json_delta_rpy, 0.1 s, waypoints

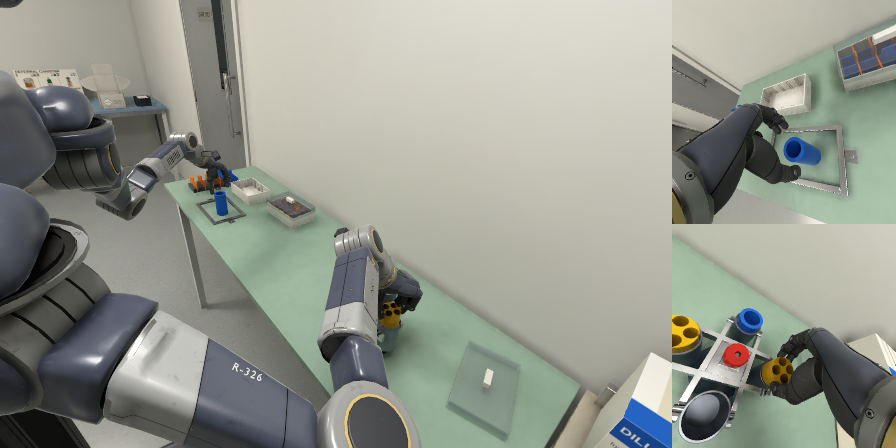R 586 -111 143, 0 -2 -100, 100 1 0, 36, tips 15 20 124, 24 71 125, 6 72 125, -10 43 56, -22 42 51. L 384 729 118, 0 0 -100, -77 -64 0, 62, tips 15 -8 125, 24 -85 125, 6 -85 126, -10 -40 66, -22 -39 60. Base. Camera 212 -481 657, 44 74 -51, 88 -48 5

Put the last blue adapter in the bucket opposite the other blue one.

{"right": {"position": {"x": -0.5, "y": 0.3, "z": -12.0}, "rotation": {"roll": 0.4, "pitch": -0.1, "yaw": 0.2}, "grip": 0.23, "thumb": {"thumb_x": 2.0, "thumb_y": 23.0, "thumb_z": -5.9}, "index": {"index_x": -1.3, "index_y": -11.8, "index_z": -2.9}, "middle": {"middle_x": 0.0, "middle_y": -11.0, "middle_z": -3.8}, "ring": {"ring_x": -0.1, "ring_y": 0.3, "ring_z": -0.2}, "little": {"little_x": 0.7, "little_y": -1.1, "little_z": 1.4}}, "left": {"position": {"x": -0.1, "y": 0.0, "z": -0.5}, "thumb": {"thumb_x": 0.1, "thumb_y": 0.8, "thumb_z": 0.0}, "index": {"index_x": 0.0, "index_y": -0.2, "index_z": 0.0}, "middle": {"middle_x": 0.9, "middle_y": -0.2, "middle_z": 0.0}, "ring": {"ring_x": -0.1, "ring_y": -0.2, "ring_z": -0.9}, "little": {"little_x": 0.2, "little_y": 0.0, "little_z": 0.1}}, "base": {"forward": -0.4, "left": -0.9, "turn_left": 0.0}}
